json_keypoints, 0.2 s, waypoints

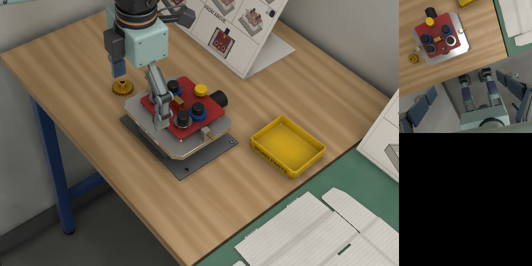R 414 44 236, 0 0 -100, 0 -100 0, 138. Base. Camera 86 -560 939, 40 52 -75, 83 -56 6
{"arm": {"points": [413.9, 43.9, 356.4, 414.3, 123.2, 236.5, 414.3, -34.8, 236.2]}, "base": [0.0, 0.0, 0.000]}

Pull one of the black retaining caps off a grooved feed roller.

{"arm": {"points": [415.6, 45.6, 355.4, 415.6, 124.6, 235.4, 415.6, -33.4, 235.4]}, "base": [21.3, 17.0, 0.000]}
